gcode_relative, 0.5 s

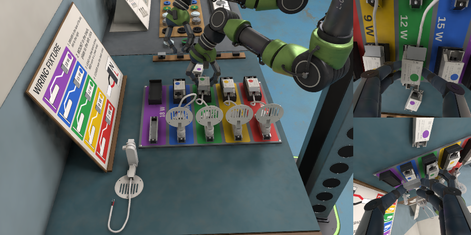R 485 -124 138, -14 63 -76, -98 3 20, 22, tips 0 -20 145, 12 24 147, -12 15 145. L 388 -24 68, -5 4 -100, 99 11 -5, 34, tips 0 25 144, 12 -26 146, -12 -26 146. Base. Camera 339 898 764, 12 -72 -69, -99 -14 -3

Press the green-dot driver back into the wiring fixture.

T1 G91 G1 X0.0 Y0.0 Z0.0 A0.0 B0.0 C0.0 S7.4
T2 G91 G1 X-0.7 Y-0.2 Z-0.3 A-0.3 B0.3 C0.9 S18.7
